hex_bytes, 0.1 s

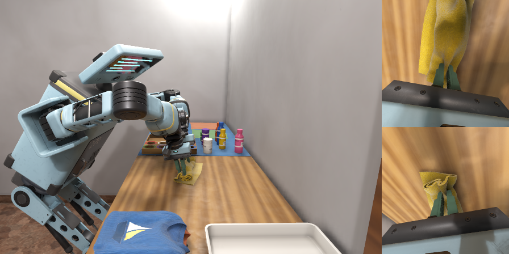R -29 424 1015, 23 97 9, -97 21 14, 9. L -14 426 1162, 19 97 -15, -97 21 12, 9. Base. Camera 455, 0 22 98, 100 -2 0

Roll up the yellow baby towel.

800800800800800800F62800800800800800800F5C800800800
